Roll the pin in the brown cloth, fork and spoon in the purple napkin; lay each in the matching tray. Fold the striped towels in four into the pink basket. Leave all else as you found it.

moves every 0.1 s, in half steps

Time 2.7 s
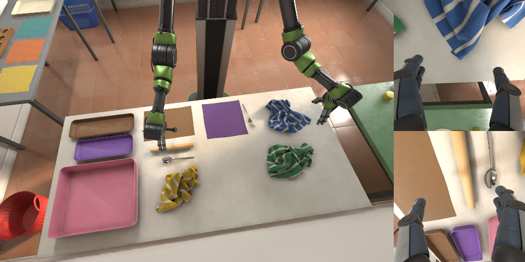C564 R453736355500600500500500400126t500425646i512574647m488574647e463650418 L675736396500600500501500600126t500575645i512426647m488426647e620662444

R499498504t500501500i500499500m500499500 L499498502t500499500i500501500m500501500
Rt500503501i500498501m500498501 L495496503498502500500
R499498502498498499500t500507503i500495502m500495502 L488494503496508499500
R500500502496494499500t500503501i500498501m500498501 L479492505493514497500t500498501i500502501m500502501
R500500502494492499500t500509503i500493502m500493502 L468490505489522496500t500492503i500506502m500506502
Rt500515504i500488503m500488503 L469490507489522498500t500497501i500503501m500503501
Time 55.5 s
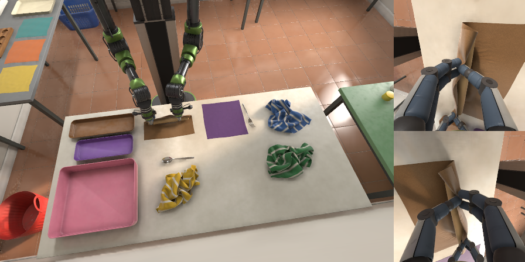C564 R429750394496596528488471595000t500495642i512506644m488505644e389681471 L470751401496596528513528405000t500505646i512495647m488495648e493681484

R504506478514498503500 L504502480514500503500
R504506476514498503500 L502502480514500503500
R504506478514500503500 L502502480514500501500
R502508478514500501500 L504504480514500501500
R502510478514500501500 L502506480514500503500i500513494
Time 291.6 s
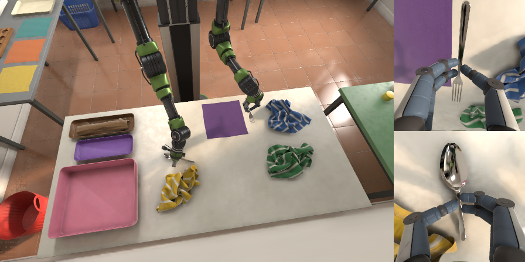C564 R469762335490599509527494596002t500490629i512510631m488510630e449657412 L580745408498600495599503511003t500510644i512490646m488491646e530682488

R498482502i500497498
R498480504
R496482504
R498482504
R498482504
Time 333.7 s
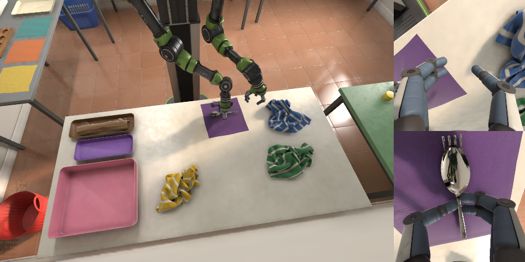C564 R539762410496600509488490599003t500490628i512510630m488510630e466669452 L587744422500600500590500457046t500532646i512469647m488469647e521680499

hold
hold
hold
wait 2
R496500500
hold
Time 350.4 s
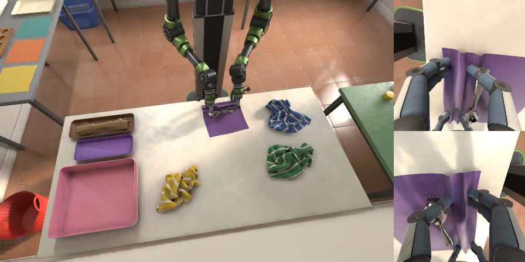C564 R518760420500600502478498598025t500479644i512522646m488522646e465680502 L561760430500600502522502403028t500522645i512477646m488477646e593680521

Rt500512496i500490497m500490497 Lt500487496i500511497m500511497
R500504498t500509497i500492498m500492498 L500502500502500500500
Rt500503500i500496500m500496500 L500502500i500506499m500506499
R500504498t500498502i500500501m500500501 L500502500t500499501i500502501
R500504500502498500500i500502502m500502502 L502502498t500501502i500500501m500500501
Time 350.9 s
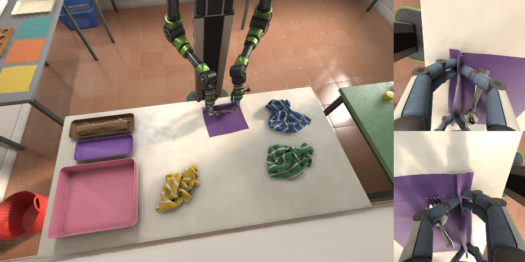C564 R518761419499600503478497598003t500490641i512511643m488511643e465680502 L561761430500600503522503403004t500510641i512488643m488489643e593680520

R500504498t500496503i500503502m500503502 L502504498t500503503i500498502m500498502
Rt500493503i500505502m500505502 L502506498502500502500t500506503i500495502m500495502
R500506498t500492504i500506503m500506503 Lt500509503i500494502m500494502
Ri500505502 L502506498t500508503i500495502m500495502
R500508498t500492504i500504503 Lt500509504i500495503m500495503
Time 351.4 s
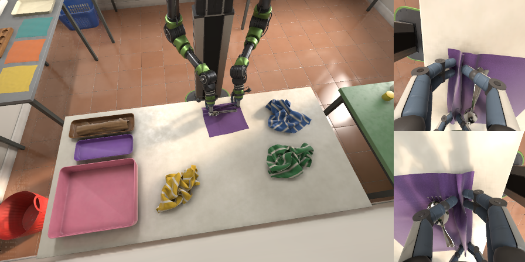C564 R518761419499600503477497597009t500488643i512514645m488514645e466680501 L561761429499600503522503403009t500512643i512486645m488486645e592680520

R500508498t500494503i500503502 Lt500507503i500496502m500496502
R500508498502502502500t500499501i500499500m500499500 L500506498t500501501i500501500m500501500
R500506498t500504499i500496499m500496499 L502508498502500500500t500495498i500505498m500506498
Rt500506498i500494498m500494498 L502506498t500491497i500508497m500509497
R500506498502500500500t500507498i500493498m500493498 Lt500491496i500508497m500509497
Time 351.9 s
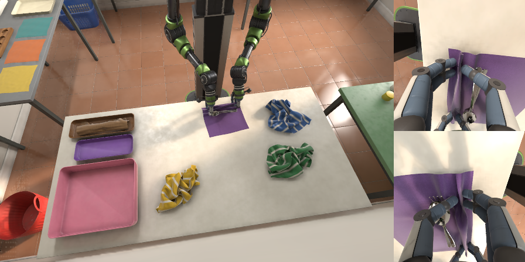C564 R518761418499600504478496598005t500490643i512512645m488512645e466681500 L561761429499600504522504403005t500510642i512488644m488488645e592680519

Rt500506498i500494498m500494498 L500504500502500500500t500492497i500507498m500507498
R500502500502500500500m500495499 L500502498i500505499m500505499
R500502500i500497500 L500502498502500500500
R500504498t500501500i500498500m500498500 L500504498t500496499i500504499
R500504498502500500500
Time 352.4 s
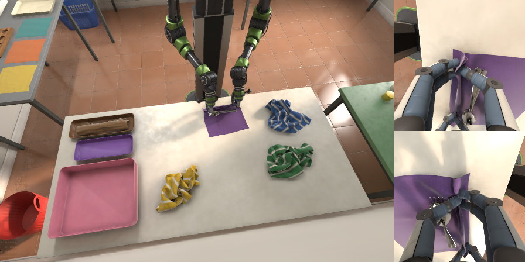C564 R518761418499600505478495597000t500494642i512507644m488507644e467681500 L561761428499600505522505403000t500505641i512492643m488493643e591680518

R500506498t500503500i500498500m500497500 L502506498502500500500i500504499m500504499
R500506498502500502500t500504499i500497499m500497499 Lt500495498i500505499
Rt500505498i500495499m500495499 L502504498502500502500
R500506498502500502500t500506497i500494498m500494498 Lm500505499
L502506498502500502500t500494498
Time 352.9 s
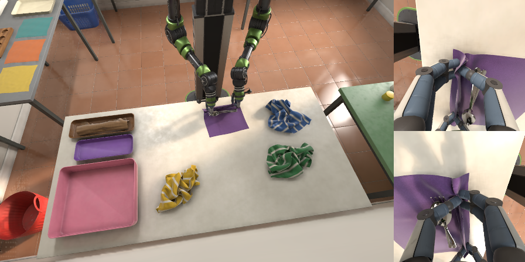C564 R518761417499600506478494597000t500495642i512507644m488507644e468681499 L561761428498600506522506403000t500505641i512493644m488493644e591680518

R500504496504500500500t500507497i500494498m500494498 L502506496502500500500
L502504496504500500500i500506498
R500506496 Lm500506498
R500506496502500502500i500493498 L502504498504500500500
R500504498m500493498
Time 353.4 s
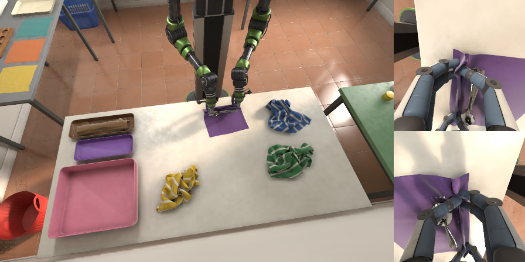C564 R519761417499600508478492597000t500495642i512507644m488507644e469681498 L562761427498600508522508403000t500505642i512492644m488493644e590681516

L502506500
hold
hold
hold
R500502500502500500500t500508496 L500502500
R500498500 L500498500502502500500
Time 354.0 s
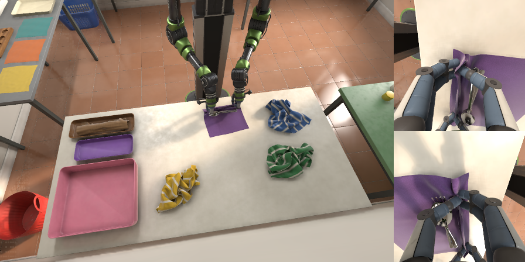C564 R519761417498600509478491597000t500495642i512507645m488506645e469681497 L562761427498600509522509403000t500505642i512492644m488493644e590681516

R500492498504502500500 L502492496504504500500t500494497
R500484496506504499500i500493497 L501486492504504502500
R499478494508504501500m500493497 L501482488506504501500t500493497
R501478492508502501500 L503480488508502501500
R501480490510500501500 L502482484510500501500
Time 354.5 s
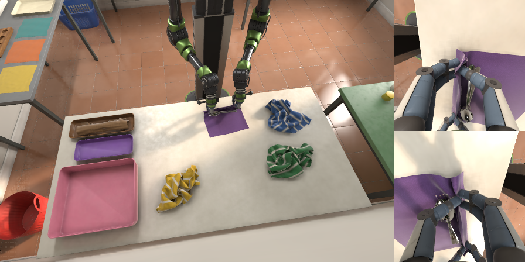C564 R519758415498599514480486597000t500495642i512507645m488506645e470681496 L562758425498599514520514403000t500505642i512492644m488493644e589681514

R503482488512500501500 L502484480510500501500i500507498
R503484486512500503500 L504488478512500501500
R502486484512500503500 L504492476514500503500
R503488486514500503500 L504496476514500503500m500507497
R503490486516500502500 L502496476514500503500
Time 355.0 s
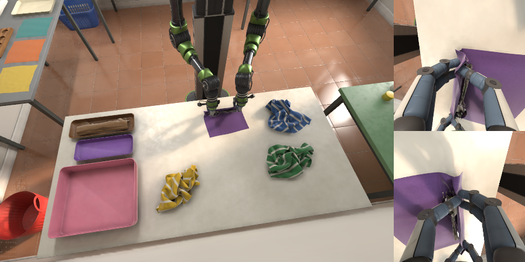C564 R519755413497597522480478596000t500495642i512507645m488506645e474682490 L563756420496597522519522404000t500505642i512493645m488493644e585682506

R502492484514500503500 L502498476514500501500
R502494482514500503500 L502498476514500501500
R502496482512500501500 L504502476512500501500
R502496484510500501500 L502502478510500503500
R501498486508500501500 L502504482508500501500
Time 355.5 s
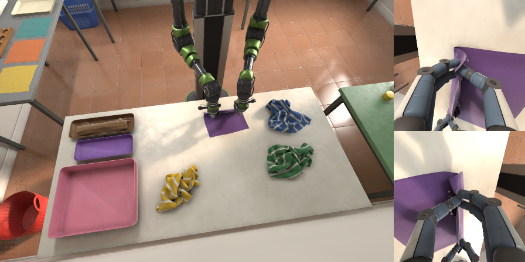C564 R520754409495594532481467593000t500495642i512507645m488506645e478681483 L563756415495595532519532407000t500505642i512493645m488493644e583681496

R501500490 L503504488506500501500
hold
hold
hold
hold
